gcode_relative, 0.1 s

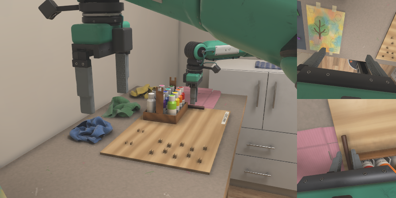R 523 -332 868, 0 0 -100, -1 100 0, 26. L 509 407 1100, 0 0 -100, 0 -100 0, 110. Base. Camera 264 827 1242, 35 -89 -30, -93 -37 -1

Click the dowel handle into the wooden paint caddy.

T1 G91 G1 X0.0 Y0.1 Z-5.5
